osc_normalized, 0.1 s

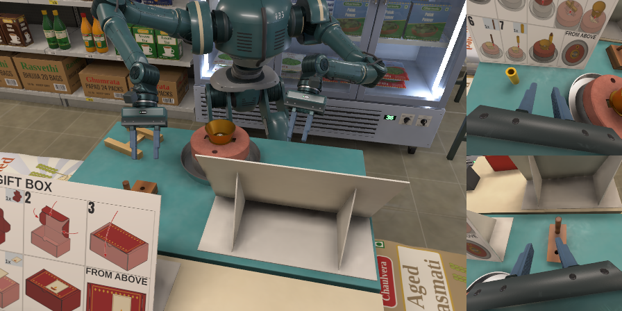R 566 -436 151, 65 -12 -75, -17 -99 2, 44. L 559 -17 144, 58 -40 -71, -56 -83 0, 30. Base. Camera 1326 -375 722, -77 17 -62, 22 98 0

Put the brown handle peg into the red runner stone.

[0.050, -0.074, -0.022, -0.002, -0.006, -0.026, 0.20, 0.000, 0.000, 0.000, 0.000, 0.000, 0.000, 0.45, 0.000, 0.000, 0.000]
